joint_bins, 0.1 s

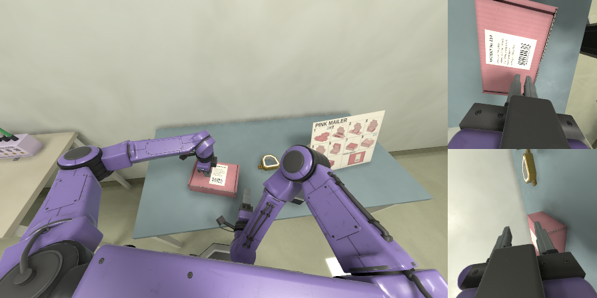R joints 89 -12 32 121 -52 163 -3, 370 -57 127, 98 -5 -21, -21 1 -98, 50. L joints 75 41 89 106 48 100 121, 453 122 136, -4 -2 -100, -100 6 4, 11. Torso joints 821. Base. Camera 124 8 750, 61 7 -79, 12 -99 0

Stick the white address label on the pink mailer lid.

128 128 128 128 128 128 128 135 130 141 129 132 132 126 120 55 128 128 128 128
